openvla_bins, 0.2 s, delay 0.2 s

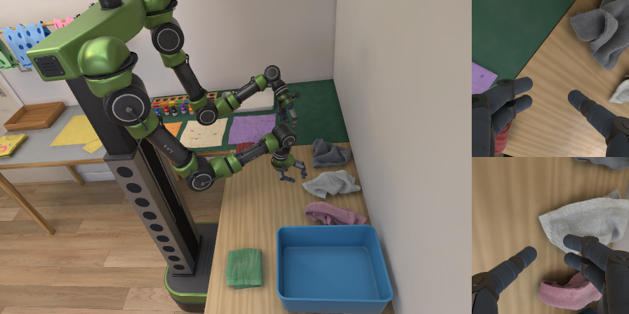R 258 84 1315, 61 57 56, 79 -50 -36, 30, tips 0 -24 145, 12 23 147, -12 23 146. L 252 -159 1472, 25 81 53, 45 39 -80, 40, tips 0 29 145, 12 -28 146, -12 -28 147. Base. Camera 1062, -17 -73 -66

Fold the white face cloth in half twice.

127 128 128 128 128 128 60 128 128 128 128 128 128 128 128 128 127 128 128 128 128 128 82 128 128 128 128 128 128 128 128 128 129 129 128
